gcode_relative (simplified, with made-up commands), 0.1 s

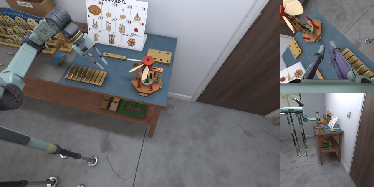R 520 -329 1008, -4 -56 -82, -67 63 -39, 14. Base. Camera 89 -627 1541, 50 12 -86, 24 -97 0

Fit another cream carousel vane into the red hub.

G91 G1 X2.0 Y9.1 Z-4.6 A1.5 B0.9 C-3.6 S14.0
